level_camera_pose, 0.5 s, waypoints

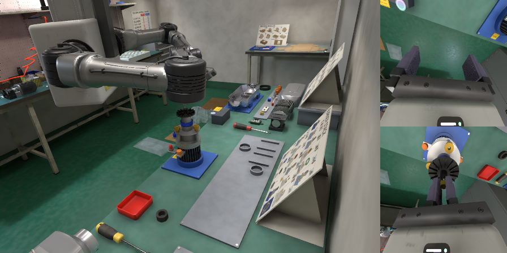R -50 343 915, 0 100 0, 0 0 -100, 13. L -9 405 1193, 0 100 0, -40 0 -92, 94. Base. Camera 637, -4 45 89, 100 8 0
R487586479500600500500500400013 L498601548500600500460500408094 B500500500

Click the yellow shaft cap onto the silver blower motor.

R487588479500600500500500400000
